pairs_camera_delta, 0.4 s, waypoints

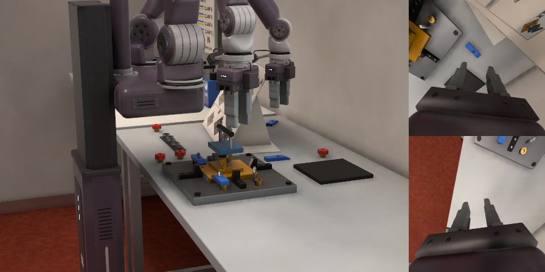R 76 -36 1466, 1 97 25, 67 -20 72, 34. L 231 -104 1992, 2 97 25, 62 -21 76, 46. Base. Camera 592, -1 -97 -26

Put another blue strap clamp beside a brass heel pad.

R: position x=-1 y=+0 z=+0 rotation rx=+0.1 ry=+0.1 rz=-0.1 | L: position x=-1 y=+0 z=-1 rotation rx=+0.1 ry=+0.0 rz=-0.1 | base forward=+34 left=+16 turn_left=+0.1
